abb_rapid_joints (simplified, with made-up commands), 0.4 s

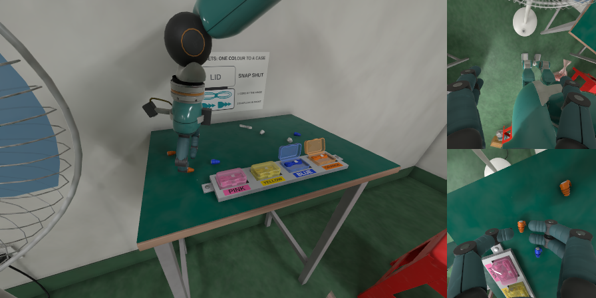R joints 97 66 -107 111 84 -50 110, 447 -219 30, 11 8 -99, 72 -70 2, 21, tips 0 -20 130, 12 18 131, -12 19 131. L joints 152 79 -109 138 -50 76 -15, 259 169 317, 0 0 -100, 0 -100 0, 126, tips 0 75 145, 12 -74 147, -12 -74 147. Torso joints 473. Base. Head -45 31. Camera 171 -64 248, 61 -61 -51, -71 -71 0
T_ROB_R: MoveAbsJ [96.7,66.3,-107.3,110.6,83.5,-49.9,110.2], v10, fine, tool0;
T_ROB_R: g_MoveTo 21.4;
T_ROB_R: Set_thumb [0.0,-20.0,129.5];
T_ROB_R: Set_index [11.5,18.2,130.6];
T_ROB_R: Set_middle [-11.5,18.7,130.9];
T_ROB_L: MoveAbsJ [152.2,79.3,-108.8,137.7,-49.5,75.8,-14.9], v10, fine, tool0;
T_ROB_L: g_MoveTo 126.1;
T_ROB_L: Set_thumb [0.0,75.1,145.4];
T_ROB_L: Set_index [11.5,-74.1,146.5];
T_ROB_L: Set_middle [-11.5,-74.1,146.5];
Set_torso [472.8];
Set_base [0.0,0.0,0.0];
Set_head [-45.0,30.9];

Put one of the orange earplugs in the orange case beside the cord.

T_ROB_R: MoveAbsJ [93.3,63.8,-107.7,108.3,79.9,-47.7,112.6], v80, fine, tool0;
T_ROB_R: g_MoveTo 21.7;
T_ROB_R: Set_thumb [0.0,-20.1,129.5];
T_ROB_R: Set_index [11.5,18.1,130.9];
T_ROB_R: Set_middle [-11.5,19.2,131.3];
T_ROB_L: MoveAbsJ [152.2,79.3,-108.8,137.8,-49.5,75.8,-14.9], v10, fine, tool0;
Set_base [-0.1,0.0,0.0];
